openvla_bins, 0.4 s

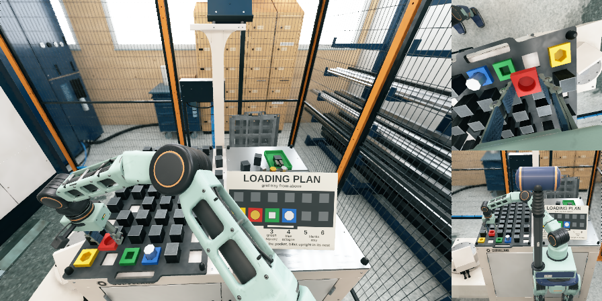R -412 312 637, 0 75 66, -100 1 -2, 54. Base. Camera 706, 0 -84 -54

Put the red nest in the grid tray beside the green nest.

112 167 139 128 127 127 84 128 128 128
